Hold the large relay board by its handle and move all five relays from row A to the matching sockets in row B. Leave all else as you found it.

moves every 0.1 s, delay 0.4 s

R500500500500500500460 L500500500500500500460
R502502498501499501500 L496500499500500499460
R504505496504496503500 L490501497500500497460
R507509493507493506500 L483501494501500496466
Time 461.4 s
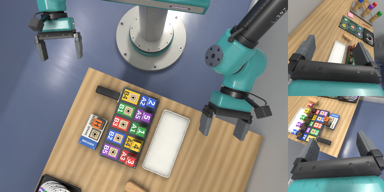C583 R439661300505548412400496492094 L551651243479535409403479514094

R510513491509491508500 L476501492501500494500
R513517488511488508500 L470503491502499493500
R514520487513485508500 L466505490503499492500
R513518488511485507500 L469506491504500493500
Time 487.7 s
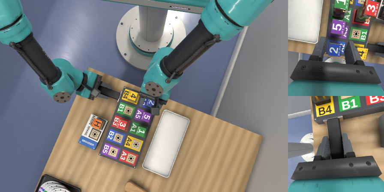C583 R465715281569569478465504406031 L505701267480582446406500535050

L500500500500500499460
L500500500500500500460
L500500500500500500460
L500500500500500500460
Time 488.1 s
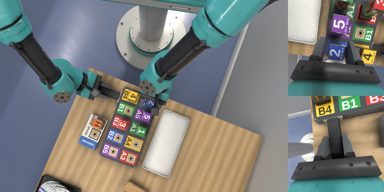C583 R465715281569569478465504406031 L505704267480582446406500535050

hold
hold
hold
R500500500498500501500 L501497499501500503500
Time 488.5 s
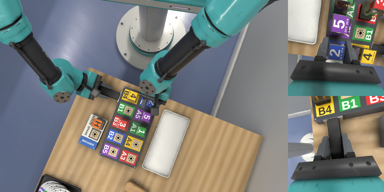C583 R465715281569569478465504406030 L505704267480582446406500535035

R500500500496500502500 L501495499
L499494500498500496500
R499500500 L496496502496500490500
L499497501499500498500
R500500500499500501500 L503497499503500508500
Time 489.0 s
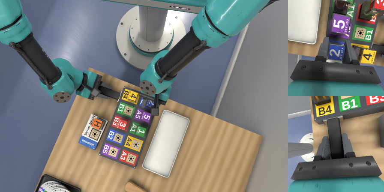C583 R465715281568569476465502406030 L505704267478582447406497535035

L502497500501500502500
L498497502497500492500
L499497501499500498500
L503497499503500508500
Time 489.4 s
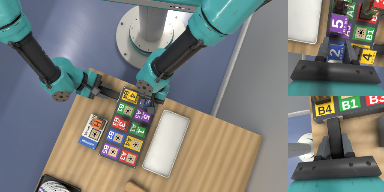C583 R465715281568569475465501406030 L505703267481582446406502535035

L501497500500500502500
L497497502496500492500
L499497501499500498500
L503498499503500509500
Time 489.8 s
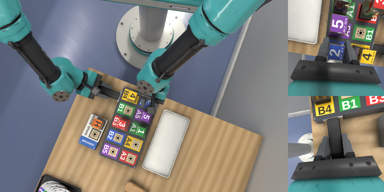C583 R465715281568569475465501406030 L505703267481582446406502535035

R500500500 L501497500501500502500
L498497502497499491500
L499497501499500498500
L503498499503500509500
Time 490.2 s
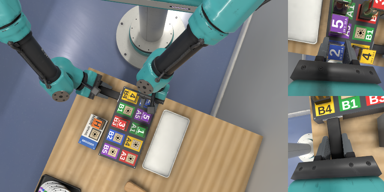C583 R465715281568569475465501406030 L505703267481582446406502535035

L502497500501500502500
L498497502497500491500
L499497501499500498500
L503498499502500508500
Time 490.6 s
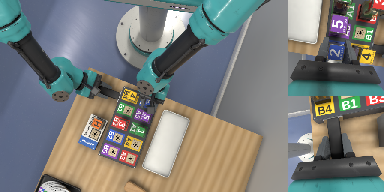C583 R465715281568569475465501406030 L505703267481582446406501535035

L502496500500500502500
L498495502497499492500
L499496501499500498500
L503498499503500508500
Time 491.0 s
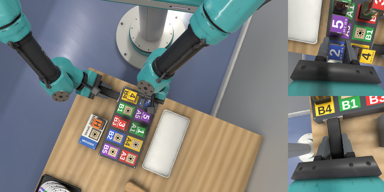C583 R465715281568569475465501406030 L505702267481582446406501535035

L502498500501500502500
L498497502497500492500
R499500500 L499497501499500498500
L504498499503500508500
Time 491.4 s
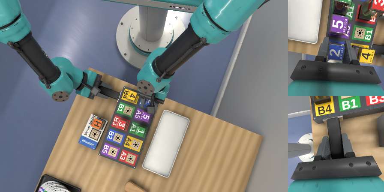C583 R465715281568569475465501406030 L505702267481582446406502535035

L502499500501500502500
L497500502497500492500
L497501501498500495500
L502500499501500504500
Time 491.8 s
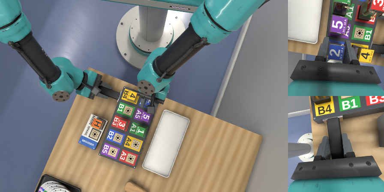C583 R465715281567570475465500406030 L505701267481582446406502535035

L503501499502500506500
L501501500
hold
hold
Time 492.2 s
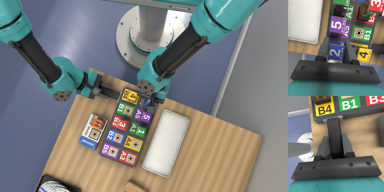C583 R465715281567570475465500406030 L504701267484582445406505535035

L500498500
L500494500
L500486500
L499477499
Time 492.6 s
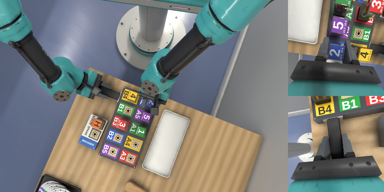C583 R465715281567570475465500406030 L505701267480582446406501535035

L495467494
L489461488
L480467480
L473477474
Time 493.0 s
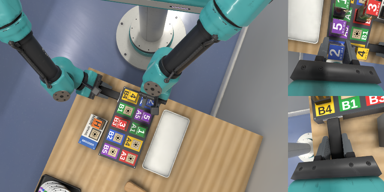C583 R465715281567570475465500406030 L505695267481582446406501535035

L469487469
L467493467500500501500
L466500465
L466505465
